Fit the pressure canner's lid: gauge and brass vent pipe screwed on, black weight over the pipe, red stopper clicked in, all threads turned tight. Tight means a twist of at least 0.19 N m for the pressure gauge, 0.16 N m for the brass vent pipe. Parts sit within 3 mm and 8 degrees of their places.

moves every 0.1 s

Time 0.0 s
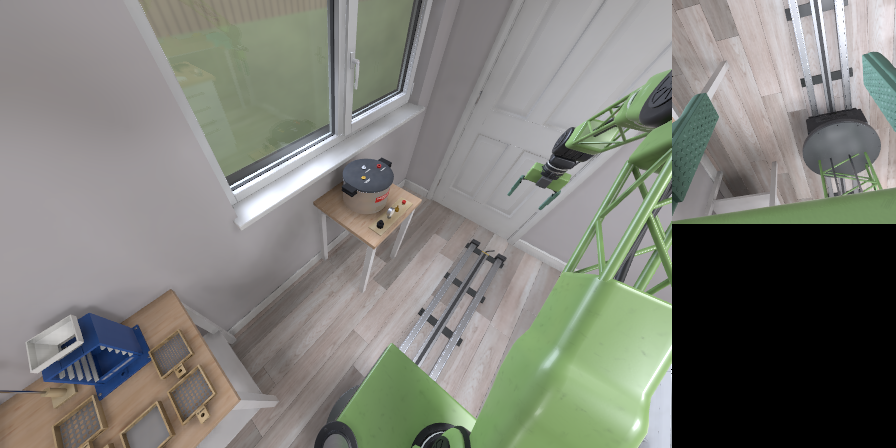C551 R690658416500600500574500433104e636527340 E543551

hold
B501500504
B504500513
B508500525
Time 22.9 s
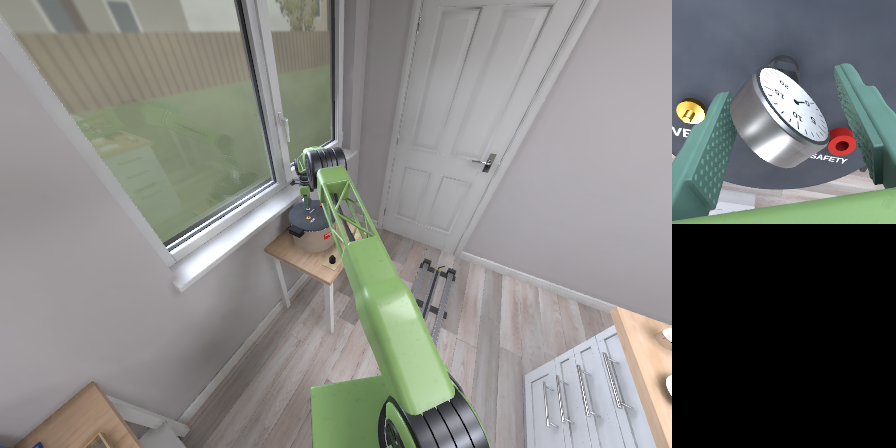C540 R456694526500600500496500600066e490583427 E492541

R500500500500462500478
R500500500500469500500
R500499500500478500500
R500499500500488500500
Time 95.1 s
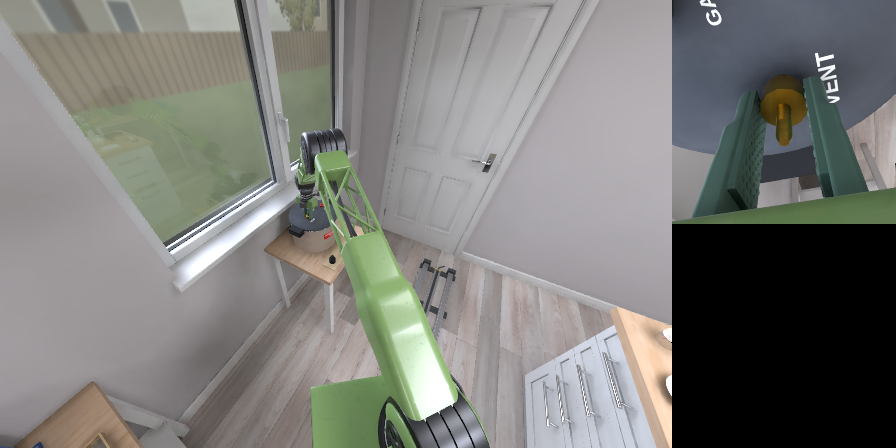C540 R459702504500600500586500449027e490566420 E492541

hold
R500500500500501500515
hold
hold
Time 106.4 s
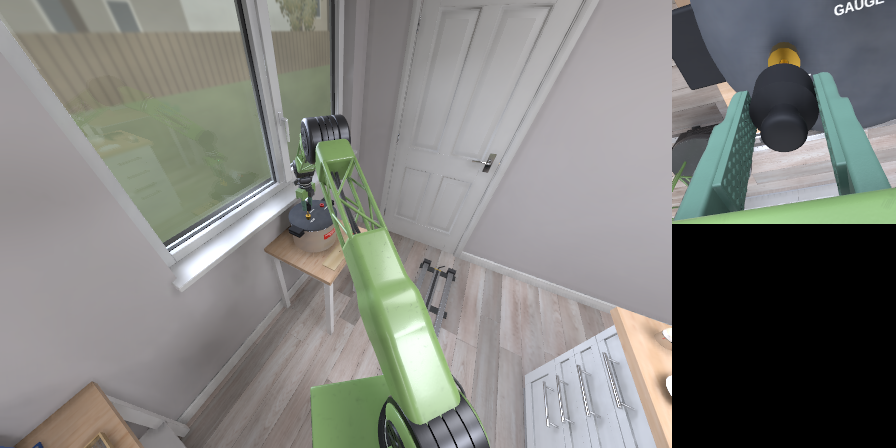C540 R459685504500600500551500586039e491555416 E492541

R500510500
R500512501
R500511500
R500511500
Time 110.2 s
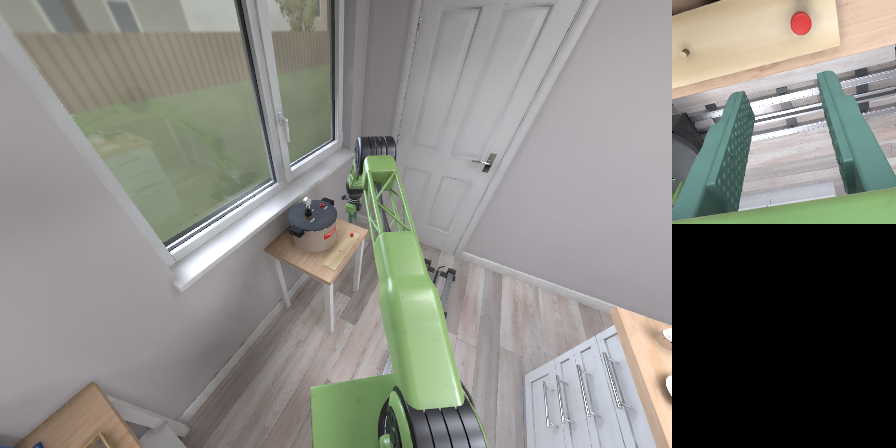C540 R525719517500600500551500586044e532577434 E492541

R512551508
R503548507
R498541506
R495531504
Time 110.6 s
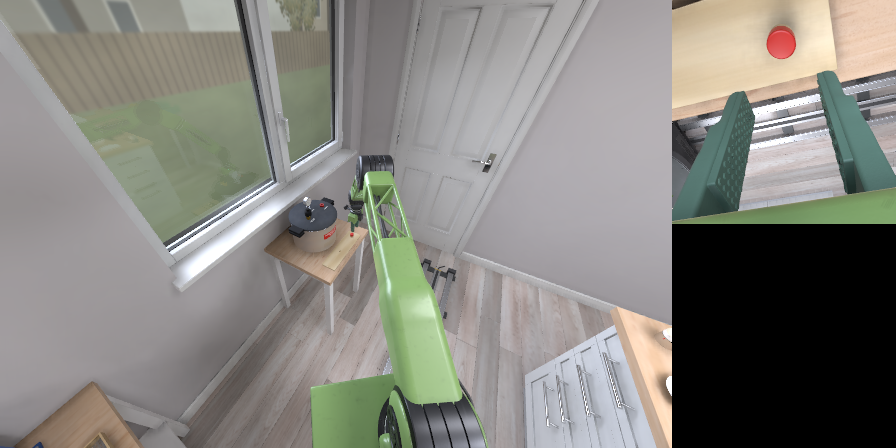C540 R528740520500600500551501586044e533595439 E492541

R496521503
R498510501
R499503501
hold
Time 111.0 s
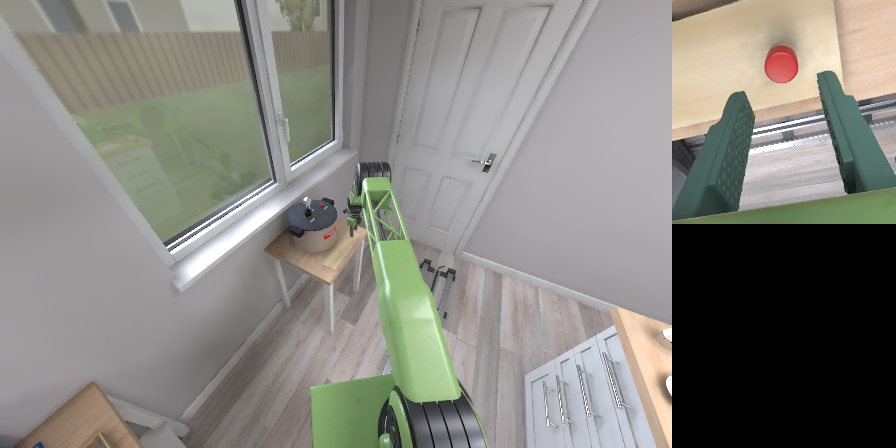C540 R527746521500600500551500586044e532600440 E492541

hold
R498505501
R496511502
R495516503
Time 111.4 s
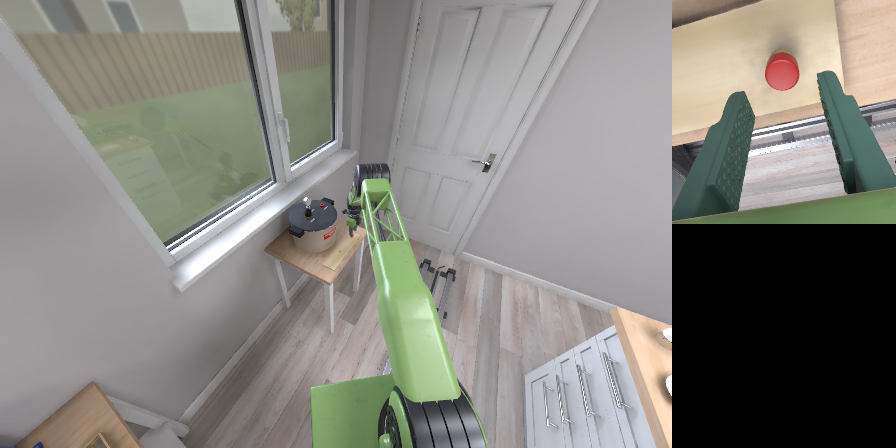C540 R526748521500600500551500586044e532602440 E492541

R495517503
R497516502
R499512500
R500506500
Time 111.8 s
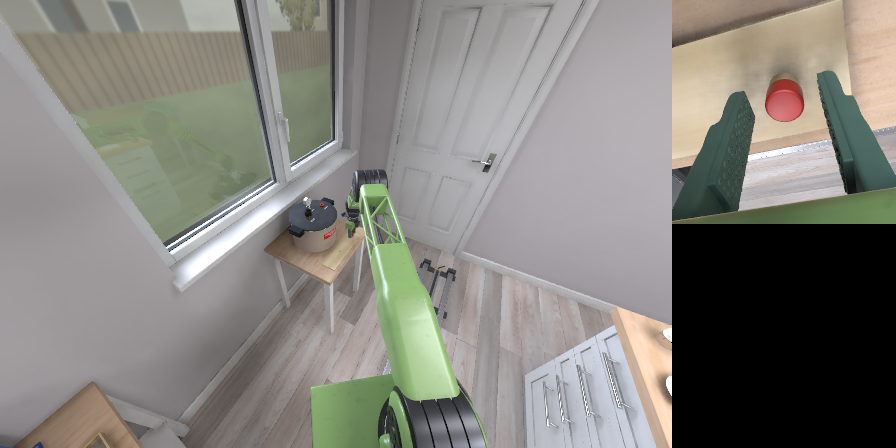C540 R524754522500600500551500586044e531609441 E492541

R500502500
hold
hold
R500500500500500500460
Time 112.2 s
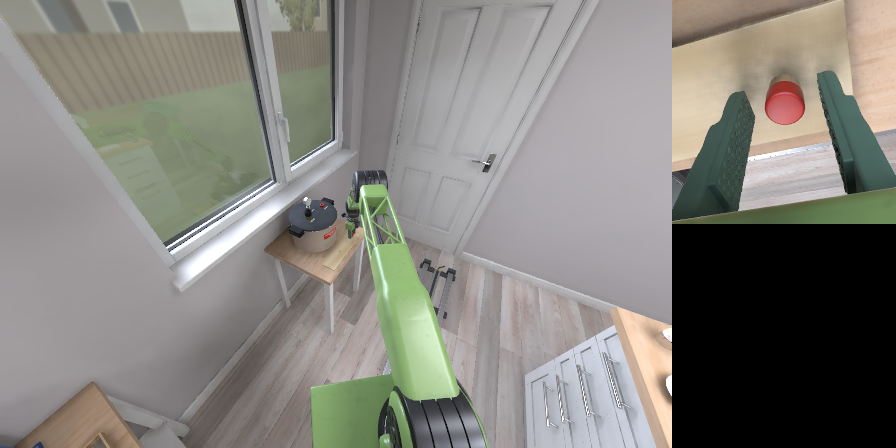C540 R524755522500600500551500586044e531609441 E492541

R500500500500500500460
R500500500500500500460
R500500500500500500468
hold
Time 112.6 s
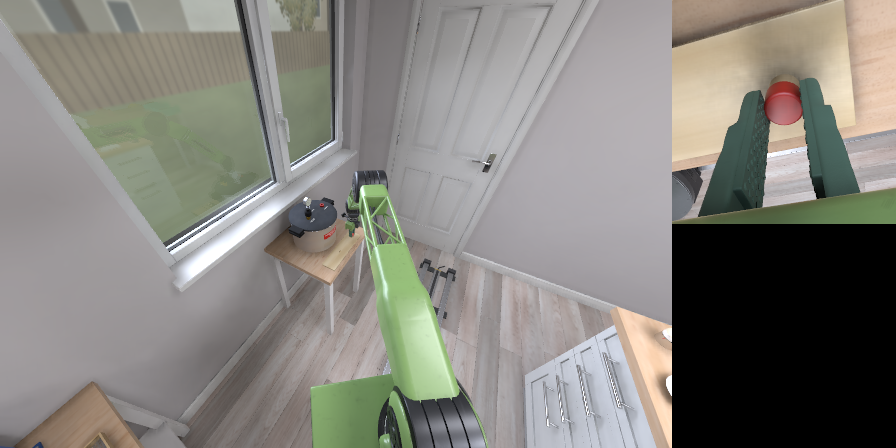C540 R524755522500600500551500586022e531609441 E492541

hold
R500499500
R500491500
R500480500
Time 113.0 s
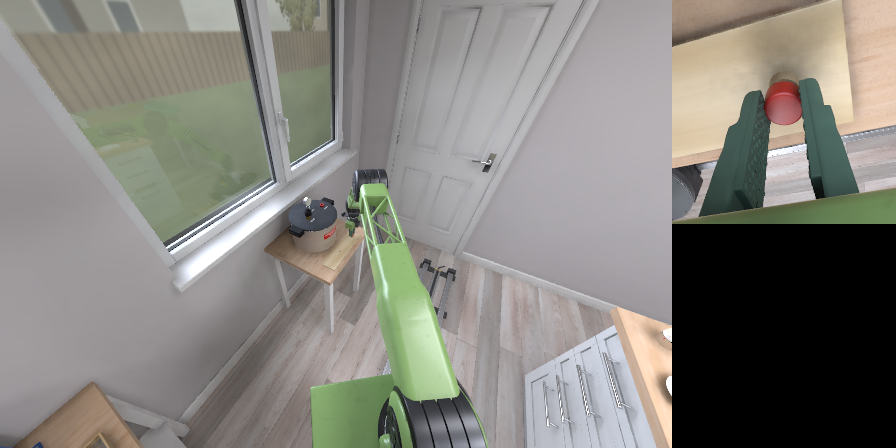C540 R524752522500600500551500586022e531608441 E492541

R500467500
R500458500
R500451500
R500448500
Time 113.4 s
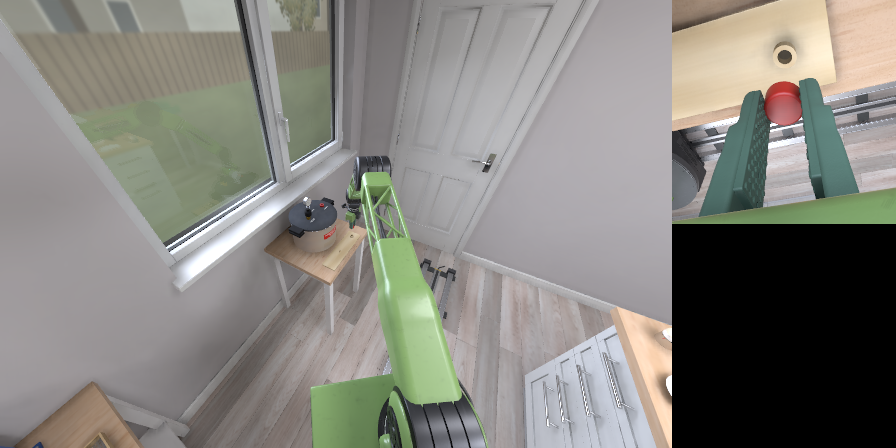C540 R524734522500600500551500586022e531594439 E492541

R498446501
R495447501
R488449503
R481452505
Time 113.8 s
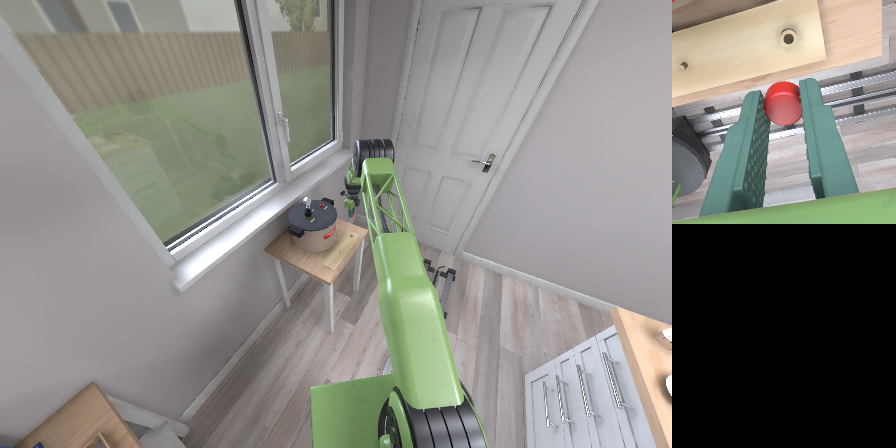C540 R521711523500600500551500586022e530577434 E492541

R472457508
R464464510
R456475512
R451484513
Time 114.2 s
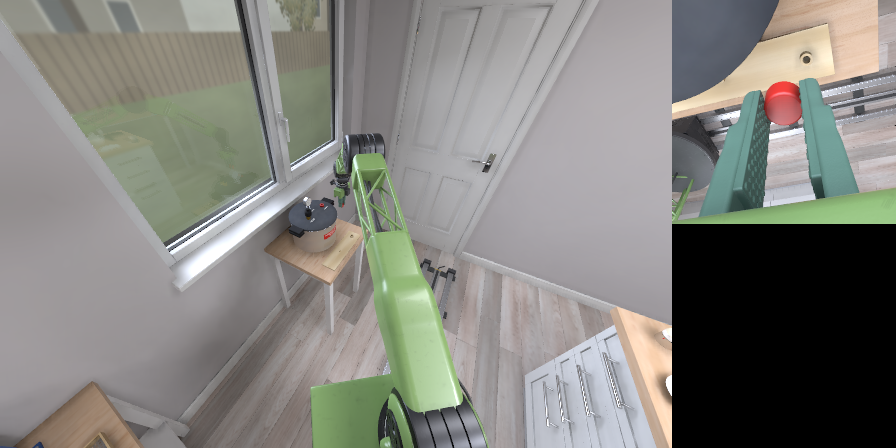C540 R504697527500600500551500586022e521572431 E492541

R449492514
R449496514
R453499512
R459501510
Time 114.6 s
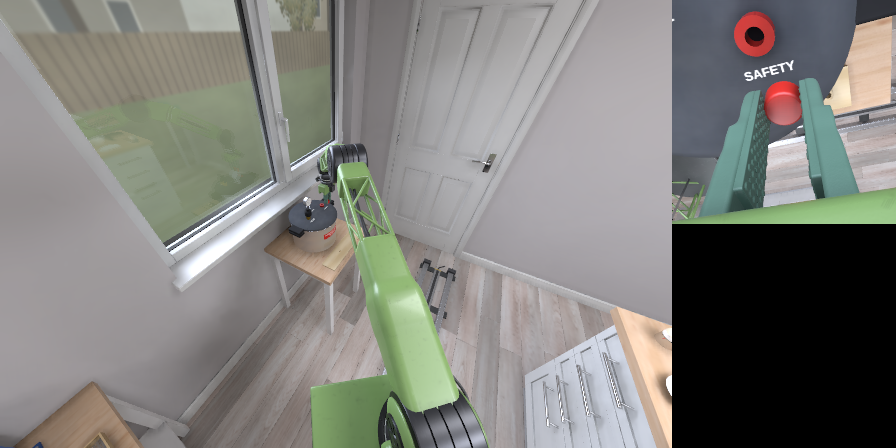C540 R483695532500600500551500586022e508580431 E492541

R470500508
R480500506
R490500504
hold
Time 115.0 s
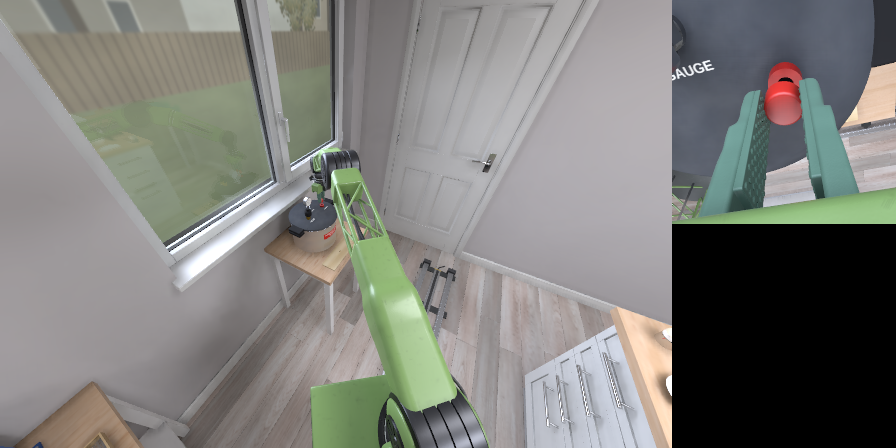C540 R476695535500600500551500586022e503587432 E492541

hold
hold
R502504499
R503509498
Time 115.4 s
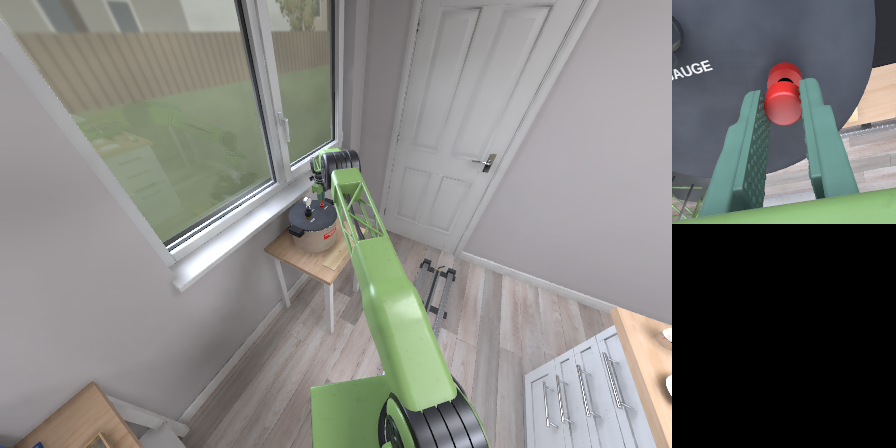C540 R476696534500600500551500586022e503587432 E492541

R502511498
R501511499
R500512500
R500512500
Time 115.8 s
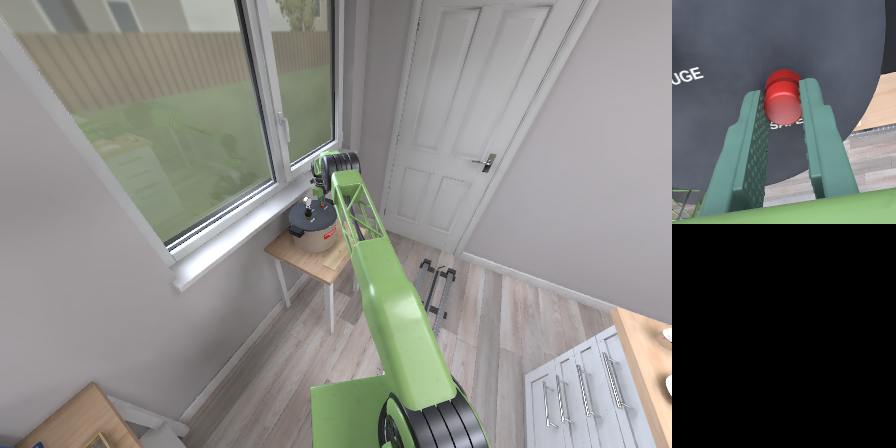C540 R477701534500600500551500586022e503589433 E492541

R500512500
R500514499
R500515499
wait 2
R501510499
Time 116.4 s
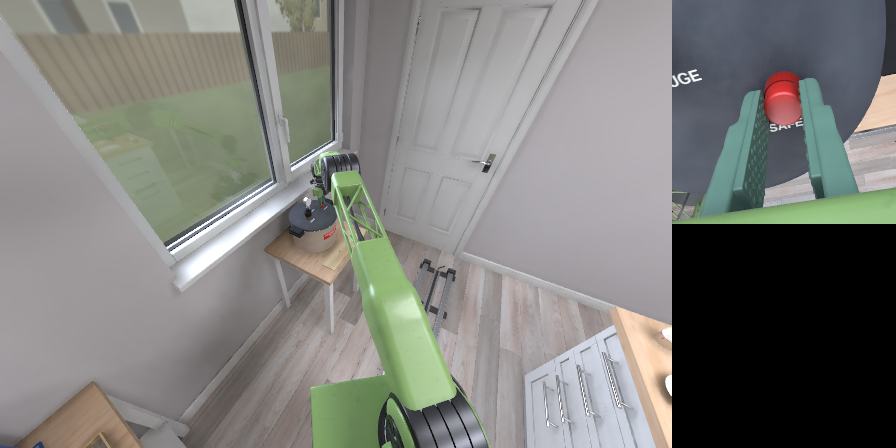C540 R476701535500600501551500586022e502590433 E492541

R501506499
R500502499
R500499499
R500498499
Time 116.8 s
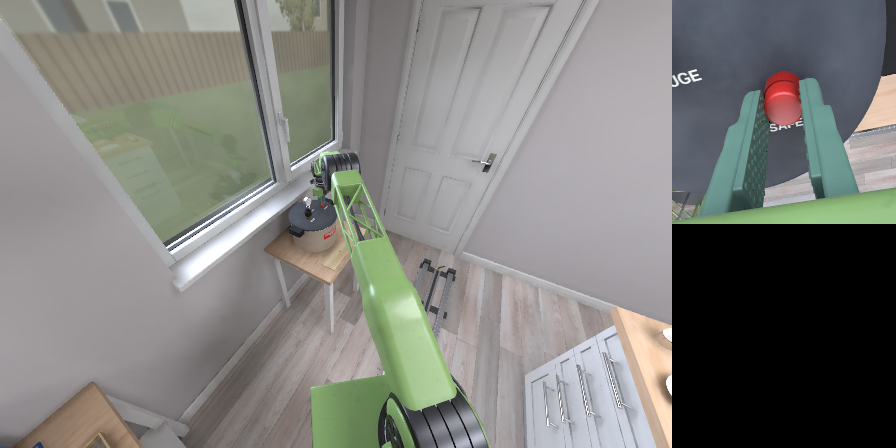C540 R477701534500600500551500586022e503589433 E492541

hold
hold
R501498499500500500516
hold
R500498500
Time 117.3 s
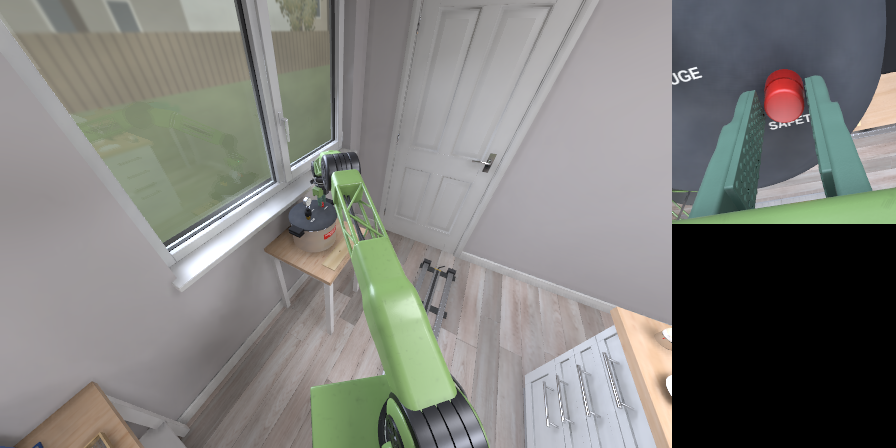C540 R477701534500600500551500586035e503588433 E492541

hold
hold
hold
R501490499
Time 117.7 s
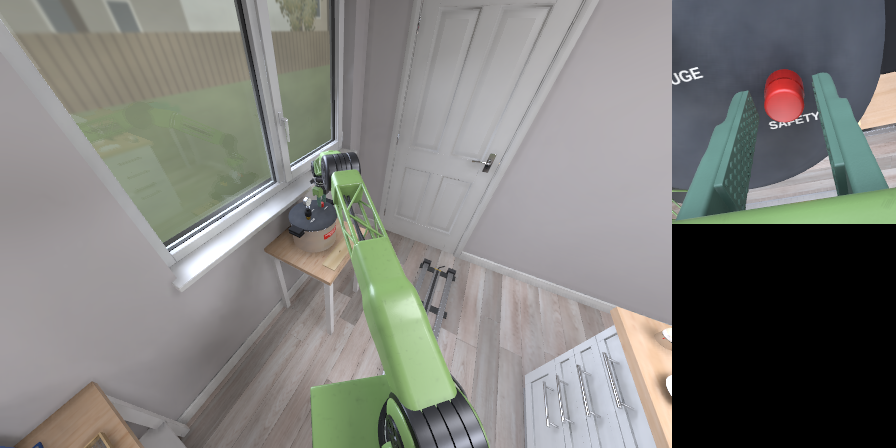C540 R477701534500600500551500586038e503589433 E492541

R501479498500500500540
R505469492500500500540
R509468484499500500540
R515469472500500500539
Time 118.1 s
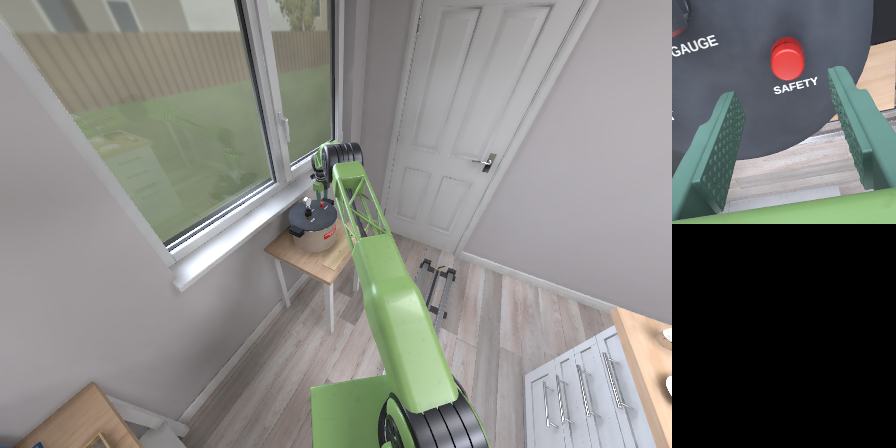C540 R479690531500600500551500586065e504577429 E492541

R520471462500500500500
R522472457
R522474457
R521476459
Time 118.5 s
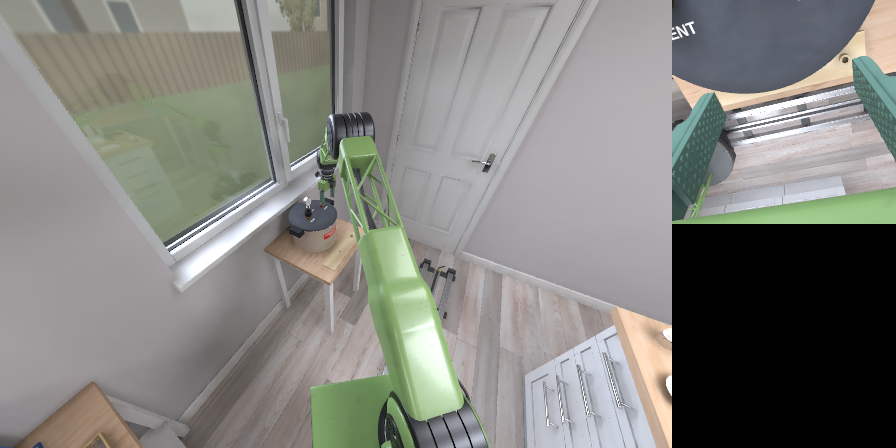C540 R488678513500600501551500586090e510551419 E492541

R519478464
R514484473
R510490482
R505495491
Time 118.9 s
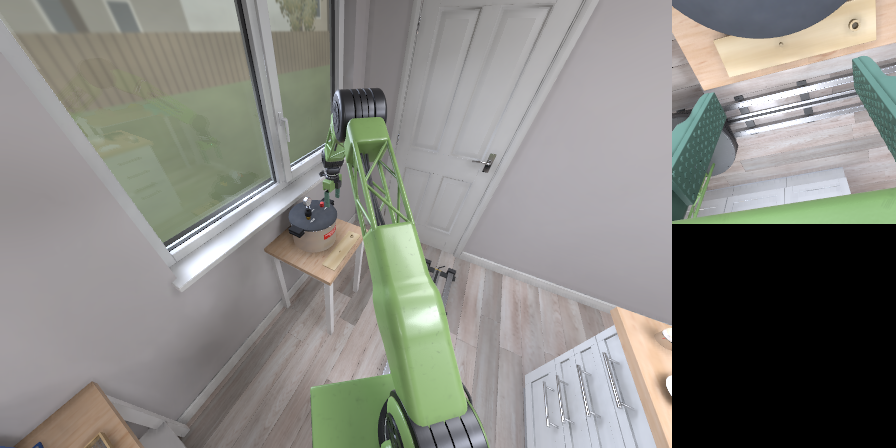C540 R494670501500600500551500586090e514537412 E492541

hold
hold
hold
hold
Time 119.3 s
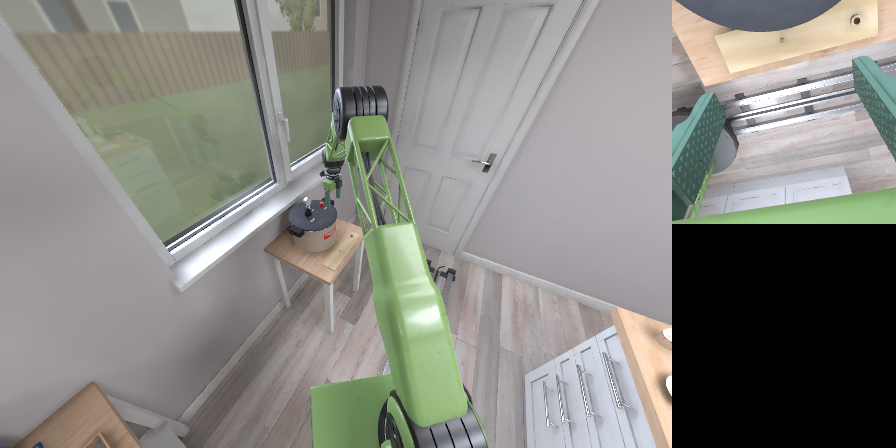C540 R495670500500600500551500586090e514536411 E492541

hold
hold
hold
hold
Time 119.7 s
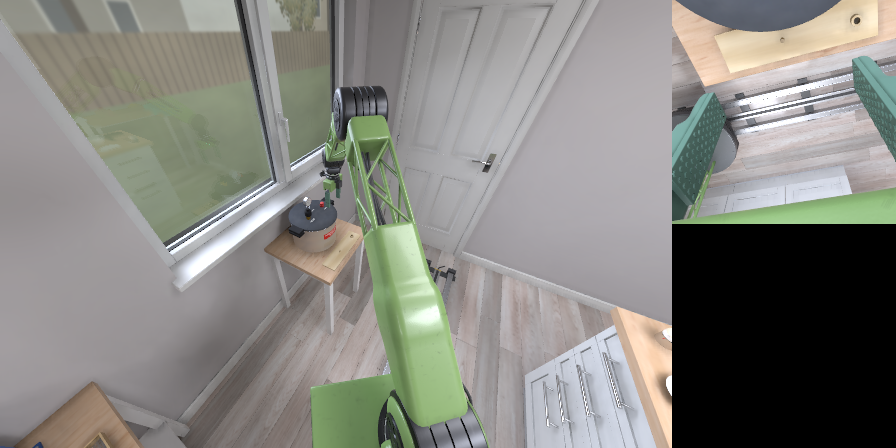C540 R495670501500600500551500586090e514536411 E492541

hold
hold
hold
hold
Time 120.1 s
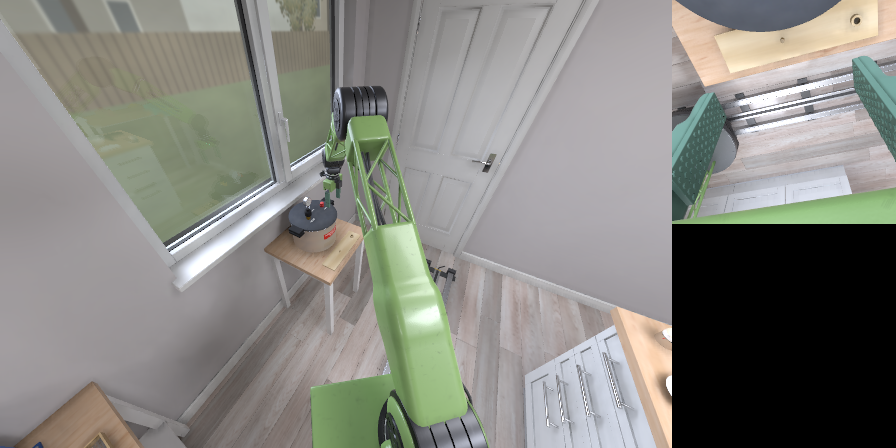C540 R495670500500600500551500586090e514536411 E492541

done
